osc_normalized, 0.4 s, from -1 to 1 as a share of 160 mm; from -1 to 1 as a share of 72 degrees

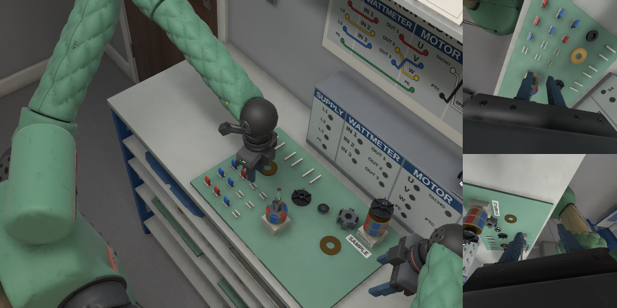R 618 -423 211, -27 37 -89, -81 -59 0, 68. L 566 -30 165, 1 0 -100, 93 36 1, 28. Camera 94 -678 1246, 33 53 -78, 85 -53 0

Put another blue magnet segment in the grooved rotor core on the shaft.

[0.000, 0.000, 0.000, 0.000, 0.000, 0.000, -0.24, -0.181, 0.132, -0.173, 0.002, 0.004, -0.621, 0.49]
